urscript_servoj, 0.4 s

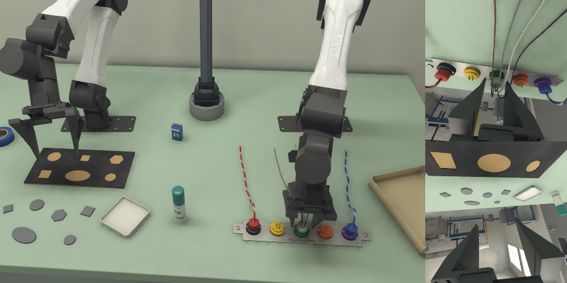R joints -16 -43 144 35 68 -22, 294 -316 113, 73 18 -66, -25 97 -1, 75. L joints 17 11 115 29 95 9, 413 203 30, 43 -3 -90, 11 99 2, 40. Camera 898 21 699, -74 0 -67, 0 100 0
servoj([-0.2839, -0.7565, 2.5125, 0.6057, 1.1809, -0.3804]) # right
rq_move(0) # right
servoj([0.2916, 0.1872, 2.0074, 0.5130, 1.6651, 0.1599]) # left
rq_move(119) # left

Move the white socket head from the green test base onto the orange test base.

servoj([0.2909, 0.1874, 2.0029, 0.5196, 1.6675, 0.1598]) # left
rq_move(200) # left
